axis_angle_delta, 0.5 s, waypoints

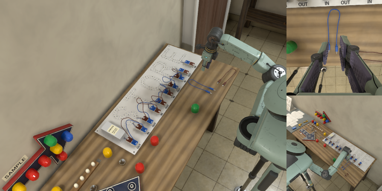R 608 -349 985, 13 -1 -99, -5 -100 1, 22. Base. Camera 250 716 2102, 39 -49 -78, -84 -54 -8

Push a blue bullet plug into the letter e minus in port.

position: -5.3 -0.9 -12.9; rotation: 0.09 0.97 0.21 7.2
